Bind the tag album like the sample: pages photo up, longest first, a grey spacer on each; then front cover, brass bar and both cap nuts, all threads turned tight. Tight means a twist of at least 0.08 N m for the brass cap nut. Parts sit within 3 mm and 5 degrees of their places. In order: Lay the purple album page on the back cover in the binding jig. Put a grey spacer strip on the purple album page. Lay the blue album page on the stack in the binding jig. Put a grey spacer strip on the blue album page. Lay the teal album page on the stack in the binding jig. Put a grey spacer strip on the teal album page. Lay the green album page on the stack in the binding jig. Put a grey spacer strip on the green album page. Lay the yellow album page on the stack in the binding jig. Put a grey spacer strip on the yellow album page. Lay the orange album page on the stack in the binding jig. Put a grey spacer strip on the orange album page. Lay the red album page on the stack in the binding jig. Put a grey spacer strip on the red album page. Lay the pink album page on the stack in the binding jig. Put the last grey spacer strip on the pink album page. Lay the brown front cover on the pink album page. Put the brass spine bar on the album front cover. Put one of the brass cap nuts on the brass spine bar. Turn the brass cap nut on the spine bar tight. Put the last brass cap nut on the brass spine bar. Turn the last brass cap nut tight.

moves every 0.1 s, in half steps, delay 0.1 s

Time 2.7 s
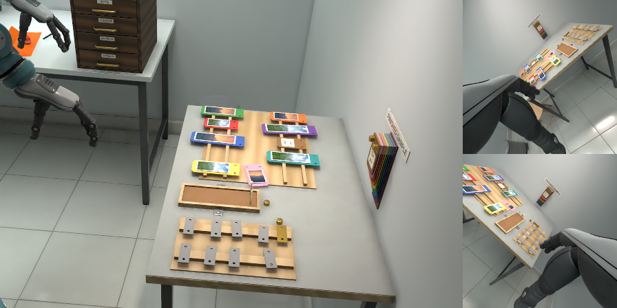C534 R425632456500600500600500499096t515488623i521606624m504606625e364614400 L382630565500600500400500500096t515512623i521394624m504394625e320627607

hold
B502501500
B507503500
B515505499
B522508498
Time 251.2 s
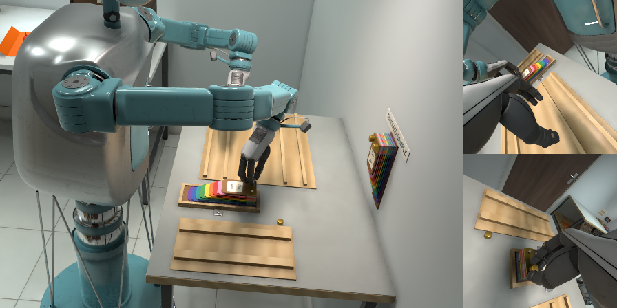C534 R528685500501600500429500429009t515532624i524557626m507557625e508614465 L514676564500600500505500600065t515493624i521414625m504414625e481646645

R500500500502604501500m499493497
R500500500500606500500t501511497i499495498
R500500500500606500500t502512497i498494498m500493497e490506434
R500500500500606500500t502514496i498493498m500493497
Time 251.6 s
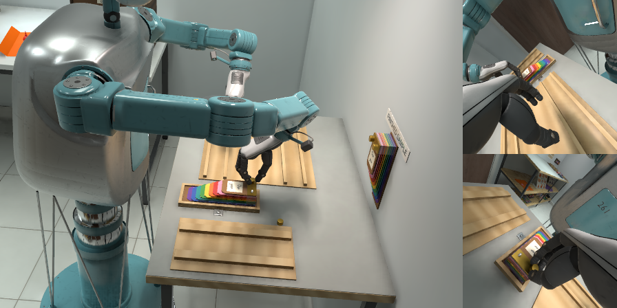C534 R528685500500600499400500499008t515533624i524556625m506555625e508618457 L514676564500600500505500600065t515493624i521414625m504414625e481646645

R500500500501606498500e479492413
R500500500503606499500i499492497
R500500500502606501500e463484409
R500500500500606500500
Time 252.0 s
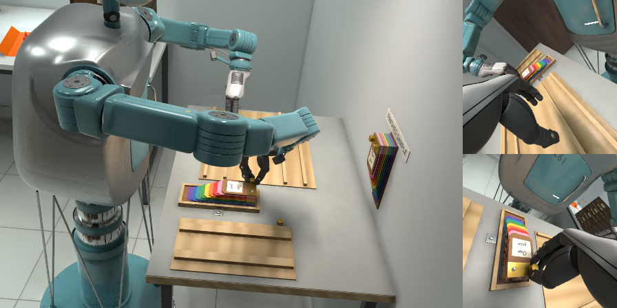C534 R528685500500600499429501570007t515533624i524556625m507554625e503617440 L514676564500600500505500600065t515493624i521414625m504414625e481646645

R500500500501608498500e456466425
R500500500501604498500
R498500499503592499500e469434470
R499500502503584499500
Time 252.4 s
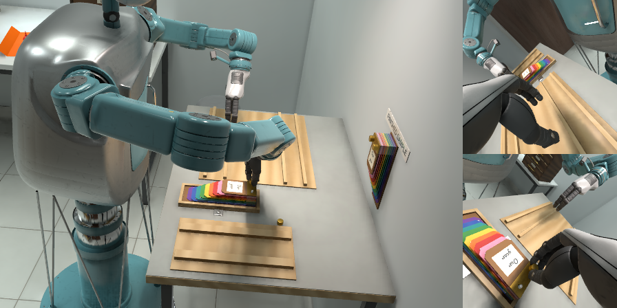C534 R528685500500600499498501600007t515534624i525556625m507554625e495610425 L514676564500600500505500600065t515493624i521414625m504414625e480646645

R499500502500564500500
R499498502502536501500
R500498500500522500500
R500500500500518500500t503510497i498495498m499496498e500456535
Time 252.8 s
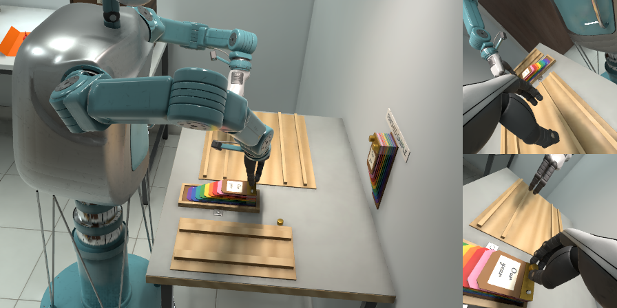C534 R528685500500600500537500593006t515533624i525556625m507554625e492592429 L514676564500600500506500600065t515493624i521414625m504414625e481646645

R497500501500516500500t503509497m499497498e500476521
R499500502500518500500e499496502
R499500502501518503500t502511497
R501500503502518501500t502512496i498493497m500496498
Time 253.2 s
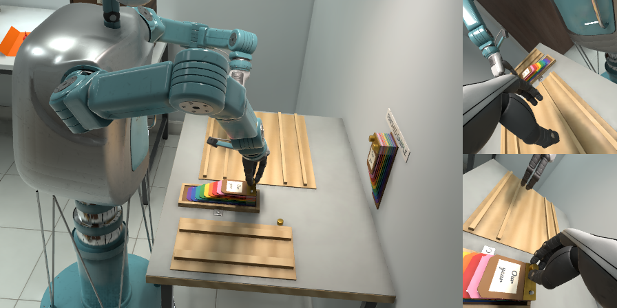C534 R528685500500600499549500587007t515533624i524557625m506554624e493587434 L514676564500600500506500600065t515493624i521414625m504414625e481646645

R500498500500518500500t503514496m500495498
R501500498498518499500
R502500501500518500500t503513496
R501498503500518500500t502509498i499494499m500498499
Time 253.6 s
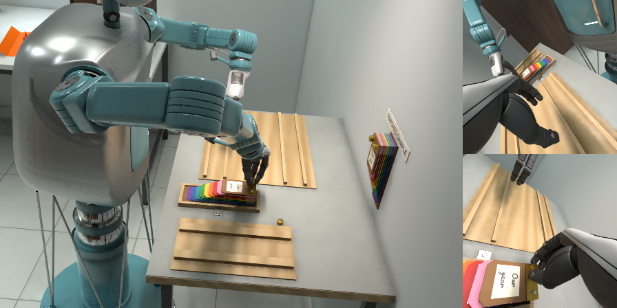C534 R528685500500600499560501580007t515533624i524557625m506553624e492594427 L514676564500600500505500600065t515493624i521414625m504414625e481646645

R500500500500540500500i499494498
R500502500500576500500t502510497
R501500498501600498500e525550517
R502500501499608497500t502512496m500496498
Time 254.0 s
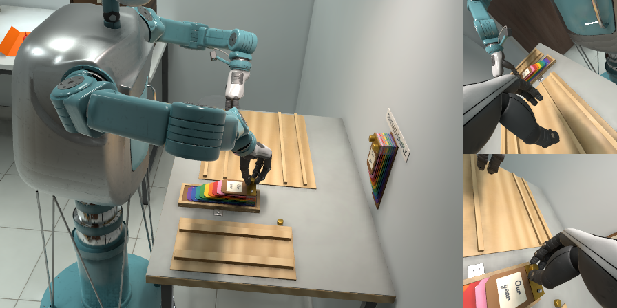C534 R528685500499600500587501550007t515533624i524557625m506554625e492604423 L514676563500600500505500600065t515493624i521414625m504414625e481646645

R502500501499608497500t502513496i498493498m500495498e548522577
R500500500500606500500t503514495i498493497
R500500500500606500500e541516593
R500500500498608499500e535512595
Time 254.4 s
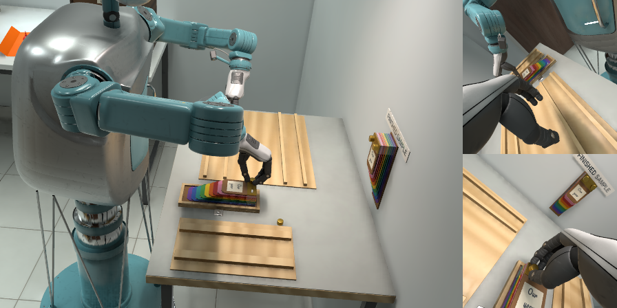C534 R528685500500600501596500473007t515533624i524557625m506553625e501610436 L514676564500600500505500600065t515493624i521414625m504414625e481646645

R502500501498608499500
R502500501498606499500t503514496m500496498e519528571
R499500502499552502500t501507498i499497499m500498499
R501500503499468502500t500499500i500501500m500500499
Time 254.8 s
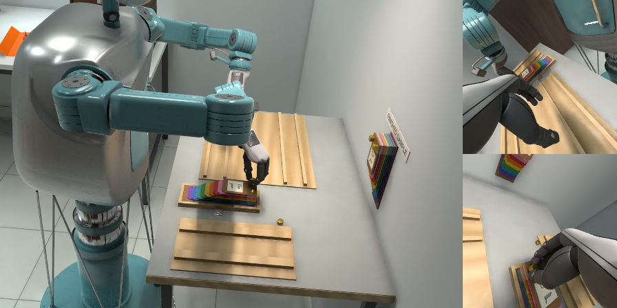C534 R528685500501600500553500415007t515533624i524557625m506554625e507614453 L514676564500600500505500600065t515493624i521414625m504414625e481646645

R502500501500412500500m500501500
R502500501500396500500t500498500i500501500m500502500e479466432
R502500501499394502500t500498500i500502500m500502500
R501500503499394502500t500497500i500504500m500503500e464474419
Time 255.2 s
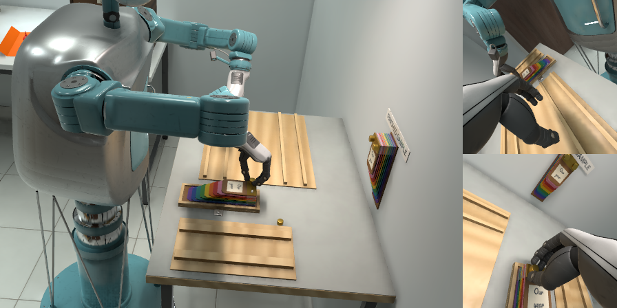C534 R528685500500600500592500460012t515530624i524558625m506556625e504610445 L514676564500600500506500600065t515493624i521414625m504414625e481646645

R499500502500394500500t500496500i500505500m500509500
R498500499500394500500t500497500i500505500m500510500e453480422
R498500499500394500500t501500500m500506500
R500500500501394503500t500502500e469454470
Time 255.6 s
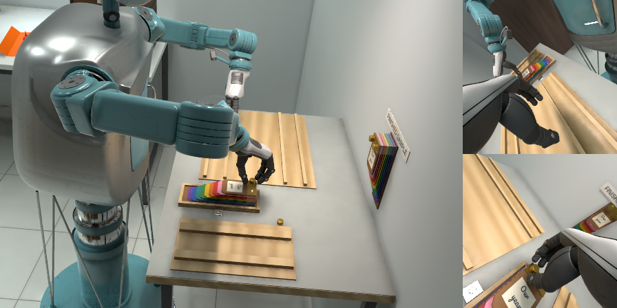C534 R528685500500600499593500538022t515527624i524563625m506565625e496606428 L514676564500600500505500600065t515493624i521414625m504414625e480646645

R500500500501416503500
R504498500503450499500t500501500
R503500499502470501500
R500500500499474502500
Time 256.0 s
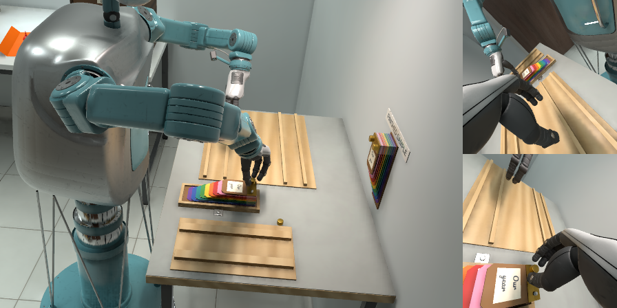C534 R528685501500600500561500579021t515529624i524564625m506565625e491597425 L514676564500600500505500600065t515493624i521414625m504414625e481646645

R498500499499474502500e506452545
R500500500500476500500e506466538
R505500499499478497500e503500506
R502500501501476498500e500544468
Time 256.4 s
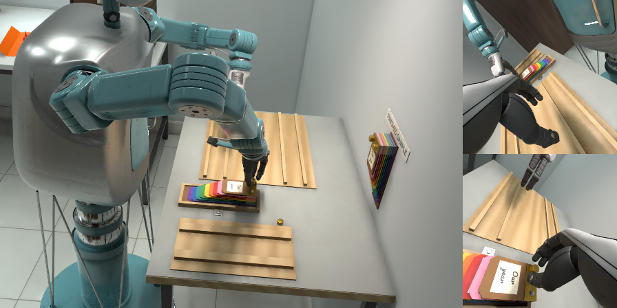C534 R528685500500600499545500589021t515529624i524564625m506565625e492588433 L514676564500600500506500600065t515493624i521414625m504414625e481646645

R497502501500466500500
R498500499499450502500
R499500497499436502500e504592470
R498500499500424500500
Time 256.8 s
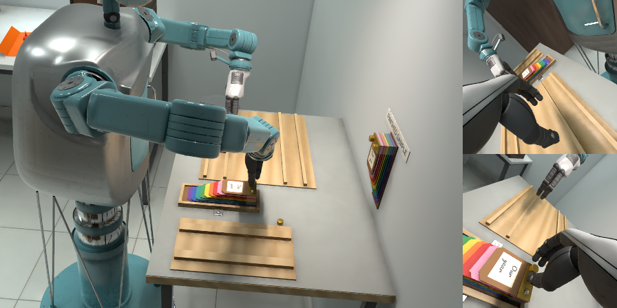C534 R528685500500600499517501599021t515529624i524564625m506565625e492603423 L514676564500600500506500600065t515493624i521414625m504414625e481646645

R499500502500408500500
R500502500500398500500e539546555
R500500500500394500500
R497498501500394500500e540516582
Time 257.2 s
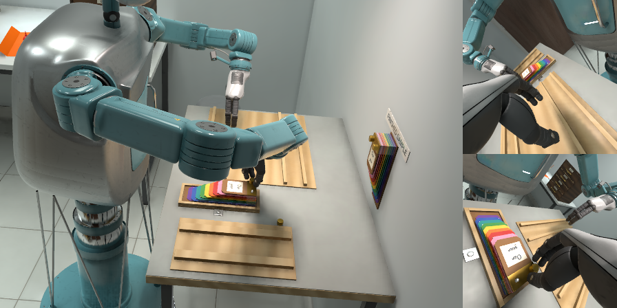C534 R528685500500600500451500587021t515529624i524564625m506565625e497616428 L514676564500600500505500600065t515493624i521414625m504414625e480646645

R497500501500394500500
R501502498498392499500e534504596
R501502498498392499500
R501500498497394498500e518488585
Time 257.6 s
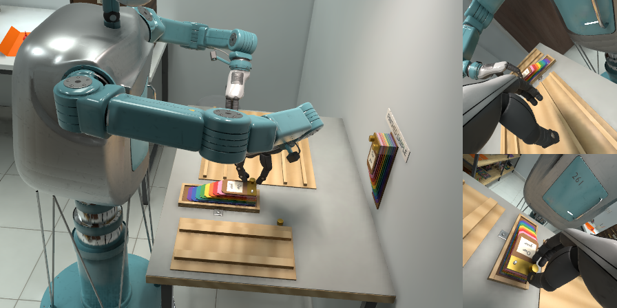C534 R528685500500600501404499526021t515529624i524564625m506565625e505620446 L514676564500600500506500600065t515493624i521414625m504414625e481646645

R499500497497394498500e510480573
R502500497498394496500t500503500i500497500m500497500
R501500498498394499500t500504500m500496500e501478542
R501500498498410499500i500497500
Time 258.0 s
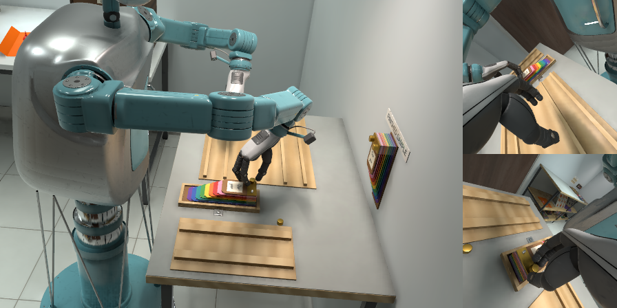C534 R528685500500600500413500450019t515530624i524563625m506564625e508617461 L514676564500600500506500600065t515493624i521414625m504414625e481646645

R500500500498450499500t500503500i500497500m500496500
R500500500t500499500i500497500m500496500
Rt500498500i500496500m500496500
Ri500496500m500496500
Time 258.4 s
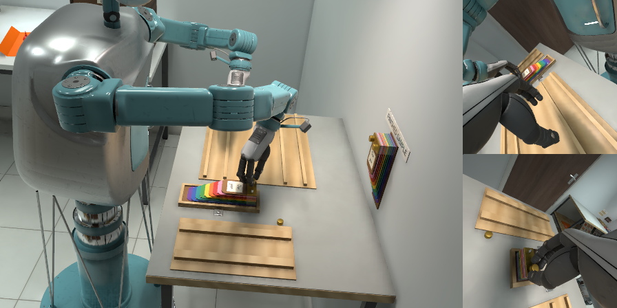C534 R528685500500600500434500425013t515531624i524560625m506559625e508615465 L514676564500600500506500600065t515493624i521414625m504414625e481646645

Ri500496500m500496500
Ri500500501m500496500
Rt500504499i500499499m500499499
R502500501500504500500t501509498i499497498m500498498
R502500501500536500500t501510498m500497498
R500500500500576500500i499496499m500496498e499516478
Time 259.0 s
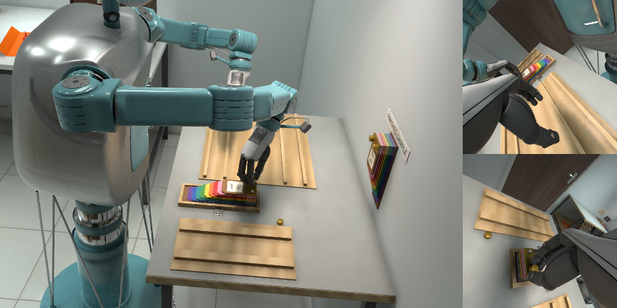C534 R528685500500600500432500426010t515532624i524557625m506557625e508615465 L514676564500600500505500600065t515493624i521414625m504414625e481646645

R500500500502600501500t501508498
R500500500502606501500i499495499m500495498e495510449
R500500500500606500500
R500500500500606500500t501509497e486500425
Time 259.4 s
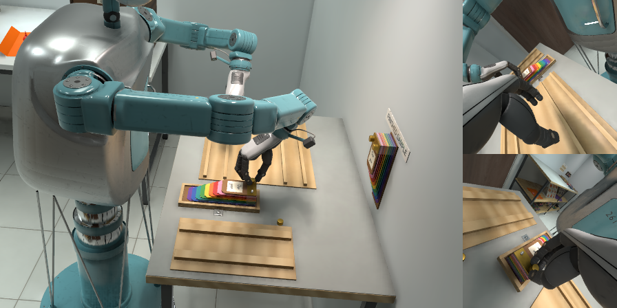C534 R528685500500600500401500484008t515533624i524557625m506556625e508618458 L514676564500600500505500600065t515493624i521414625m504414625e481646645

R500500500500606500500t502510497i499495498
R500500500500606500500e472492409
R500500500501608498500m499494497
R500500500501608498500t502509497i499496498m499495497e457480410
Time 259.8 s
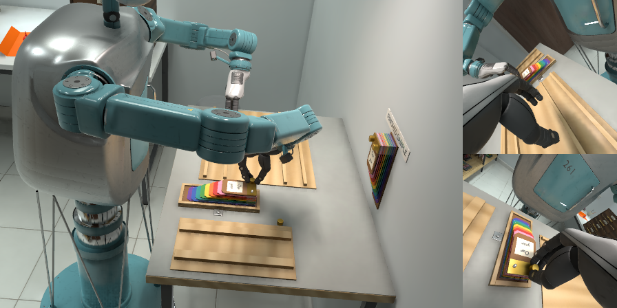C534 R528685500500600499419501559008t515533624i524556625m507556625e504617441 L514676564500600500505500600065t515493624i521414625m504414625e481646645

R500500500500606500500t502510497
R502500501502604501500t502512497i498495498m500495498e460456442
R502500501503594499500t502512496i498494498
R502500501501580498500m500495498
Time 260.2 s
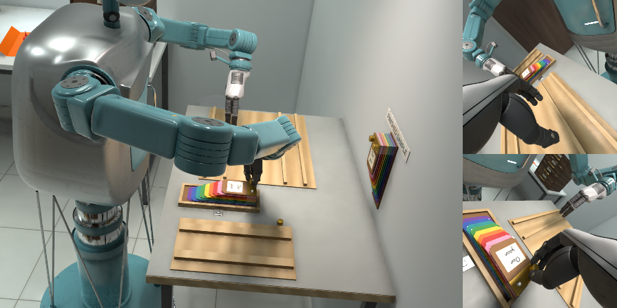C534 R528685500500600499485501599007t515534624i524557625m506556624e495611425 L514676564500600500505500600065t515493624i521414625m504414625e481646645

R501500503500572500500e493396535
R501500503502554501500
R502498501502532501500
R500500500500520500500t502511497i499495498e502462536
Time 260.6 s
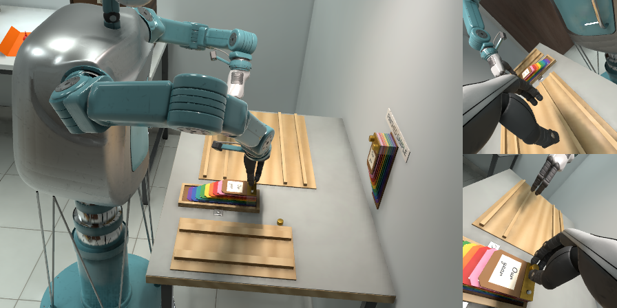C534 R528685500500600499536501593008t515534624i523557625m506556624e493592430 L514676564500600500506500600065t515493624i521414625m504414625e481646645

R500500500500516500500t502509497m500496498e500486512
R499500502502516501500t501508498i499496499m500497499
R499500502500516500500
R500500500500518500500t502510497m500496498
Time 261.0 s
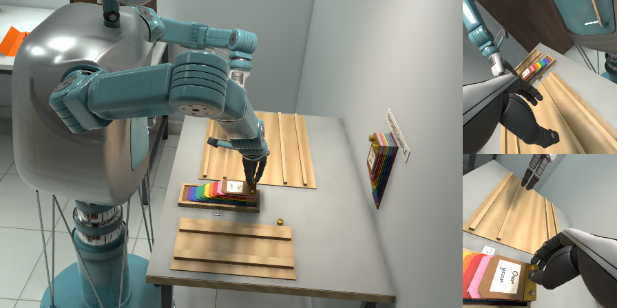C534 R528685500500600500548500588008t515533624i523557625m506556624e492588432 L514676564500600500505500600065t515493624i521414625m504414625e481646645

R502500501500518500500t502512496i499495498
R502500501500516500500t502510497i499496498e496534472
R500500500500516500500t502508498m500497499
R501500498500516500500e498532480
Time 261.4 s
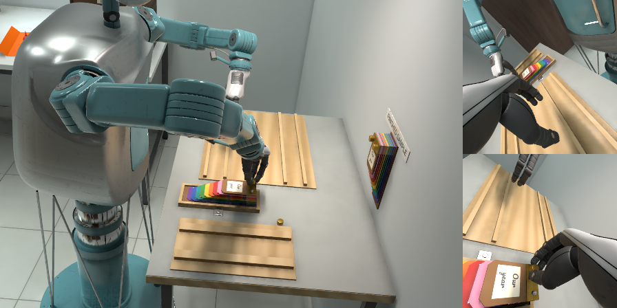C534 R528685501500600500558500581008t515533624i523556625m506556624e492596425 L514676564500600500505500600065t515493624i521414625m504414625e481646645

R502500501500516500500
R502500501500518500500e500532488
R500500500500544500500i500497499
R500502500500578500500
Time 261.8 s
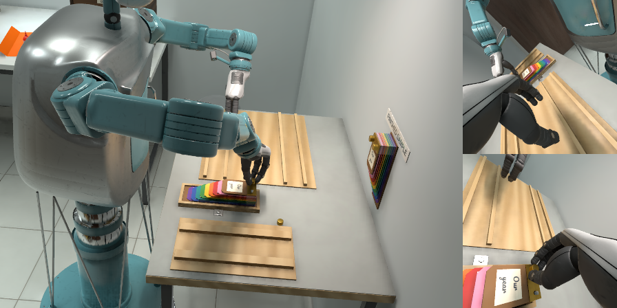C534 R528685500500600500568500573008t515533624i523557625m506556625e491603422 L514676564500600500506500600065t515493624i521414625m504414625e481647645

R500500500500600500500t502510497i499496499m499496498
R500500500501606498500t502511497i499495499m499495498
R502500501499606497500t502513496i499494498m499494497e548522577
R500500500498608499500i499494498e547512590
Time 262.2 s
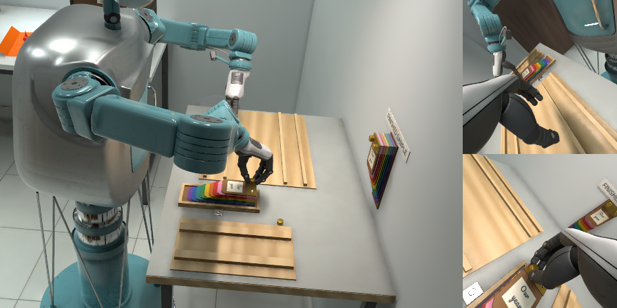C534 R528685500500600500599500515008t515533624i524557625m506556625e497612427 L514676564500600500505500600065t515493624i521414625m504414625e481647645

R500500500498608499500t502515496i498493498m500494498e541510596
R500502500498608499500
R500502500499606502500e524500586
R500500500499604502500t502513496i499494498e516488579
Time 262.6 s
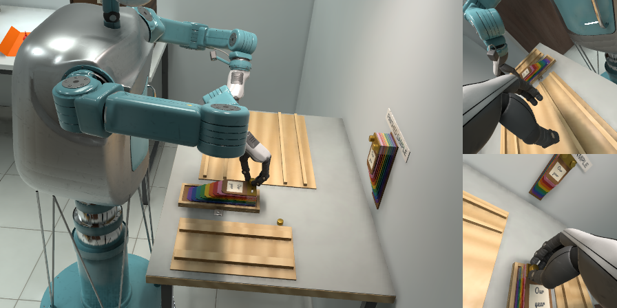C534 R528685500501600500580500440007t514533624i523556625m506555625e505616446 L514676564500600500505500600065t515493624i521414625m504414625e481646645

R500500500498544499500t501506498i500497499m500498499
R502502501500460500500t500499500i500500499m500500499
R503502499499408502500i500501500m500501500e487468446
R502500501499392502500t500499500i500502500m500502500
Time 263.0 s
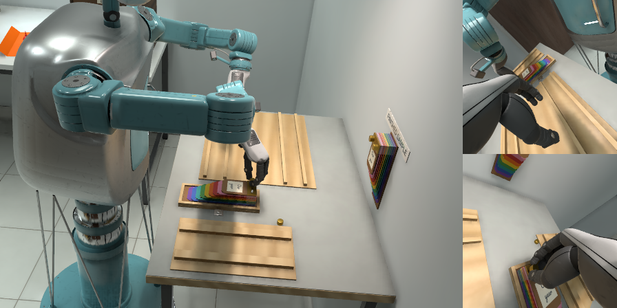C534 R528685500501600500560500420008t514532624i524556625m506555625e507613453 L514676564500600500505500600065t515493624i521414625m504414625e480646645

R500500500500392500500t500499499i500503500m500503500e470468420
R500500500500392500500t500497500i500504500m500504500
R498500499500392500500t500496500i500506500m500507500e456480416
R500502500501392503500i500505500
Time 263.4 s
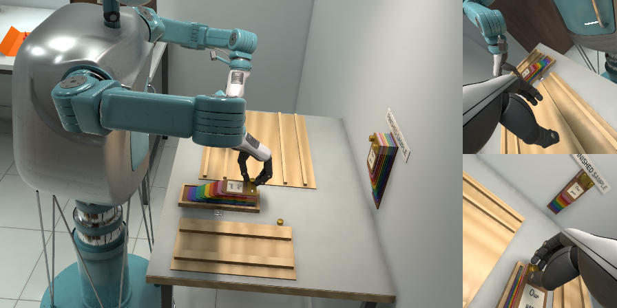C534 R528685500500600499599499488014t514530624i524559625m506559625e501607437 L514676564500600500505500600065t515493624i521414625m504414625e480646645

R500502500501392503500t501500500e456472437
R500502500501394503500m501502500
R500498500502420501500
R504496500503454499500
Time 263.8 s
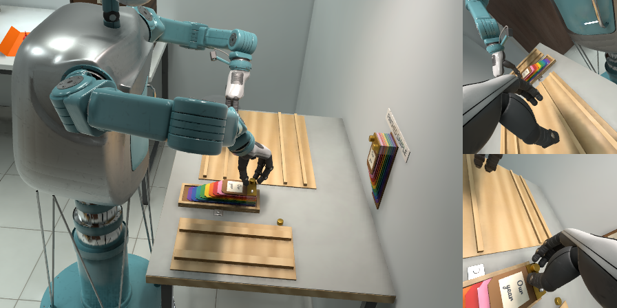C534 R528686500500600498577501563021t515528624i524564625m506564625e492601424 L514676564500600500505500600065t515493624i521414625m504414625e480646645

R502498501502474501500e501466519
R502500501502480501500
R502500501500480500500
R498502499499480502500e506462538
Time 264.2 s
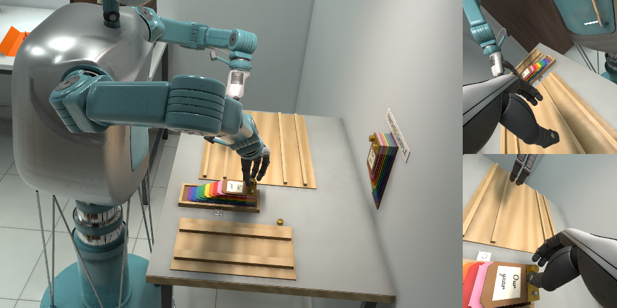C534 R528685501500600500558500582021t515528624i524564625m507565625e492593427 L514676564500600500505500600065t515493624i521414625m504414625e480646645

R498500499500480500500e504464537
R504500498498482499500e503488515
R503500499498482499500e501510494
R499500502500480500500e500534472
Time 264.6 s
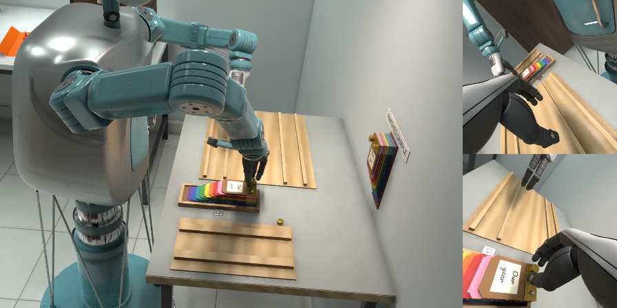C534 R528685500500600499545500589021t515528624i524564625m507565625e493587433 L514676564500600500506500600065t515493624i521414625m504414625e481646645

R499500502500472500500e498560452
R500500500500452500500
R498500499500434500500e504604461
R499502497502420501500
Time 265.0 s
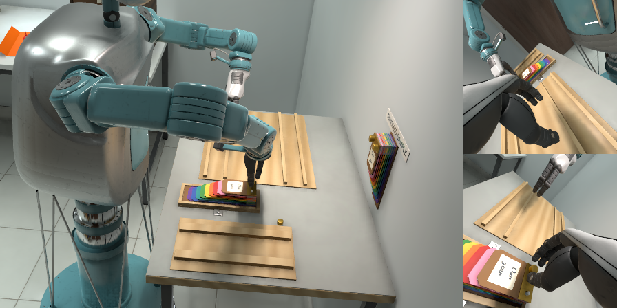C534 R528685501500600499523501597021t515528624i524564625m507565625e493601425 L514676564500600500505500600065t515493624i521414625m504414625e480646645

R500500500500406500500e529566529
R500500500500396500500
R497500501500392500500e543528574
R497502501500392500500
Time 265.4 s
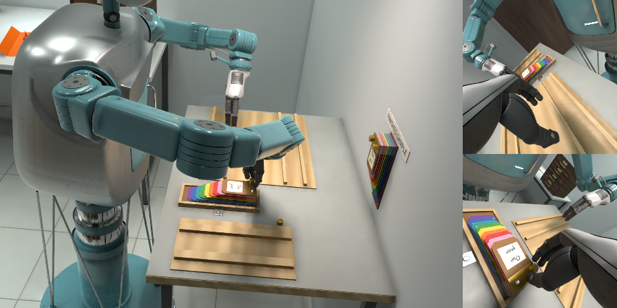C534 R528685500500600500458500591021t515528624i524564625m507565625e498616428 L514676564500600500505500600065t515493624i521414625m504414625e481646645

R500500500498392499500e538508594
R500500500498390499500
R499500497497390498500e524498593
R499502497497392498500
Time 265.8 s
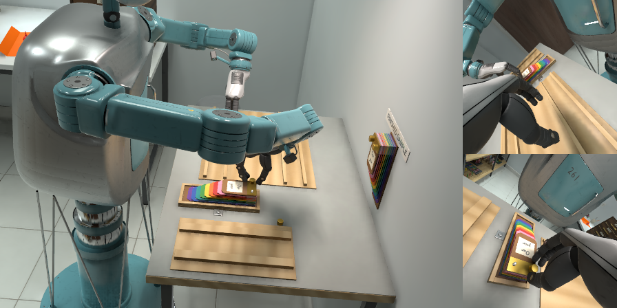C534 R528685501500600501406499533021t515528624i524564625m507565625e506619447 L514676564500600500505500600065t515493624i521414625m504414625e481646645

R501500498497392498500e510488571
R503500499497392498500t500504500i500497500m500496500
R504500498499392497500t500505500i500496500e504478541
R501500498498408499500m500495500
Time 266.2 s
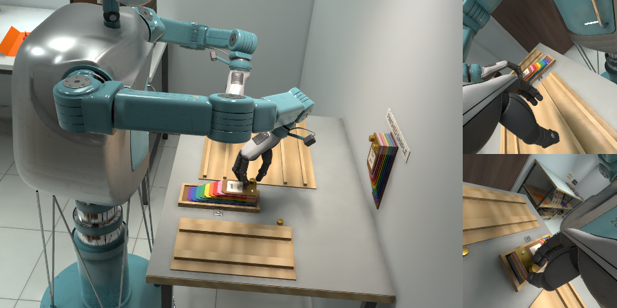C534 R528685500500600500410500456020t515529624i524564625m507564625e508618462 L514676564500600500506500600065t515493624i521414625m504414625e481646645

R501500498498448499500t500504500i500496500m500495500
R500500500t500499500i500496500m500495500
Ri500496500m500495500
Ri500496500m499500500
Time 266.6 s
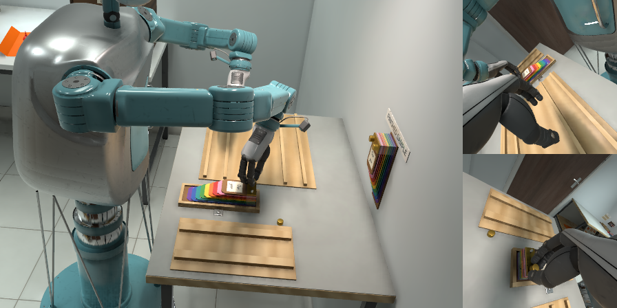C534 R528685500500600500438500422011t515532625i524559625m507559625e508615465 L514676564500600500506500600065t515493624i521414625m504414625e481646645

R500500500500518500500i500495500m500501500
R502500501500558500500t500503499i500500499m500498499
R502500501500592500500t500508498i499498498m500495498e498516476
R499502502500606500500t501511497i498497498m499493497
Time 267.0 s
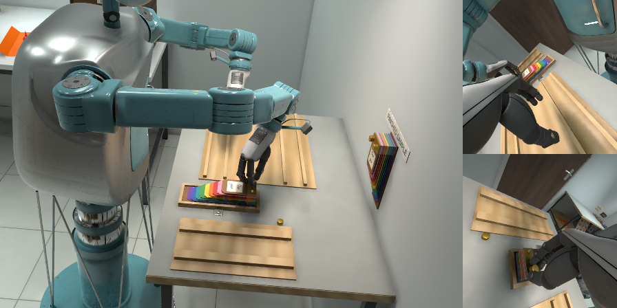C534 R528685500500600499424500435011t515531624i524556626m507558626e508617464 L514676564500600500505500600065t515493624i521414625m504414625e481646645

R499500502501608498500t501511497i499495499e494508443
R499500502501608498500i499495499
R500500500502608501500m500495498e485498422
R500500500502606501500
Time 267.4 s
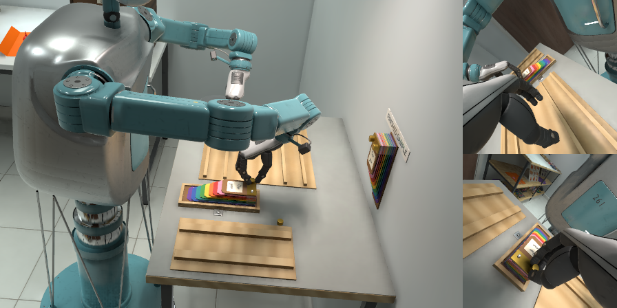C534 R528685500501600499400501509008t515533624i524556625m506556625e507619453 L514676564500600500505500600065t515493624i521414625m504414625e481646645

R502500501500606500500
R502500501500608500500e464488412
R502500501500608500500
R502500501501608498500t501511497i498494498e456466425
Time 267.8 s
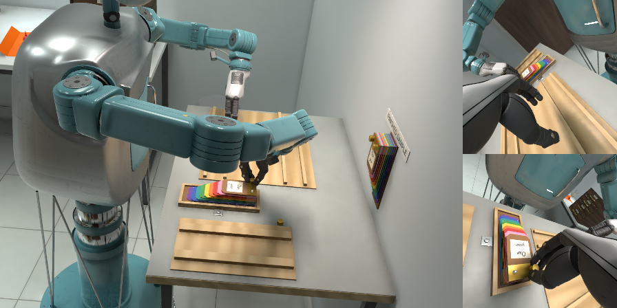C534 R528685500500600499437501578008t515533624i524556625m506556625e501617434 L514676564500600500505500600065t515493624i521414625m504414625e481646645

R502500501503602499500t501513496m500494497
R502500501503588499500t502514495i498493497m500493497e472440472
R502500501501576498500
R502500501500564500500
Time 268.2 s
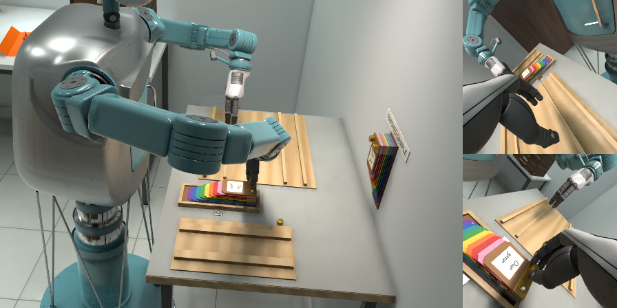C534 R528685500500600499506501600008t515534624i524556625m507556625e493608423 L514676564500600500505500600065t515493624i521414625m504414625e481646645

R502500501502546501500t501514496
R504500500502530501500e505434551
R503500499500524500500t501511497i499495498m499495498e503448546
R498500499500522500500t501510497m499496498e501474526
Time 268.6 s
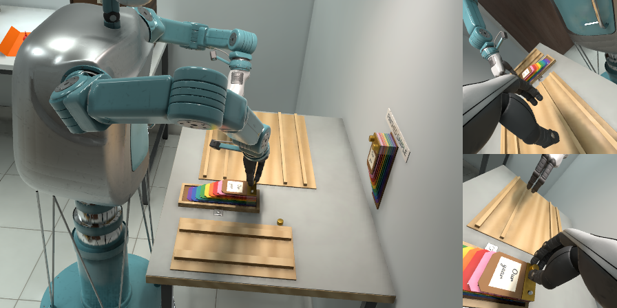C534 R528685500500600500541500591008t515533624i524556625m507556625e493590431 L514676564500600500506500600065t515493624i521414625m504414625e481646645

R499500502502520501500t501512496i499494498m499495498e499504497
R502500501502522501500t500509497i499495498m500496498
R502500501500524500500t501510497
R502500501498522499500
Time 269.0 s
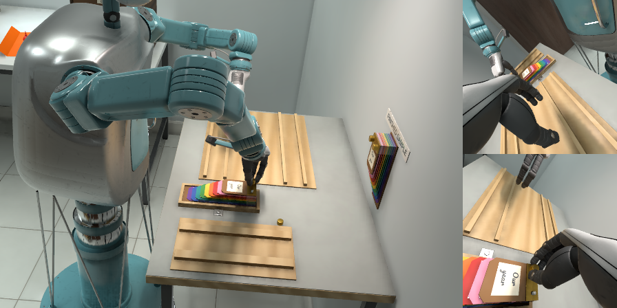C534 R528685500500600500555500584008t515533624i524556625m506556625e492590431 L514676564500600500506500600065t515493624i521414625m504414625e481646645

R500500500500522500500i499496499
R500502500500534500500
R500502500500568500500e509552489
R501500498500596500500i499495498m500495498
